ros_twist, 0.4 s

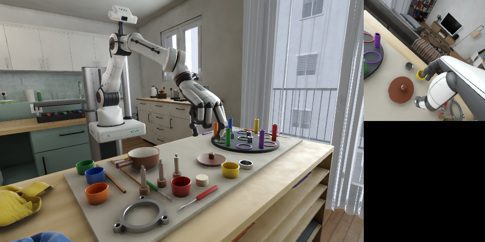R 800 149 136, -3 -1 -100, 98 21 -3, 69, tips 21 21 177, 33 112 178, 9 112 178, -14 57 94, -31 55 85. Base. Camera 1275 -280 315, -81 56 -20, 57 82 -3

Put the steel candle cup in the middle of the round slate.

twist: {linear: {x: 0.164, y: 0.169, z: -0.120}, angular: {x: 0.00, y: 0.00, z: 0.08}}
gripper: {position: 0.070}
thumb: {thumb_x: 0.000, thumb_y: 0.000, thumb_z: 0.000}
index: {index_x: 0.000, index_y: 0.000, index_z: 0.000}
middle: {middle_x: 0.000, middle_y: 0.000, middle_z: 0.000}
ring: {ring_x: 0.000, ring_y: 0.000, ring_z: 0.000}
little: {little_x: 0.000, little_y: 0.000, little_z: 0.000}
cmd_vel: {linear: {x: 0.000, y: 0.000}, angular: {z: 0.000}}
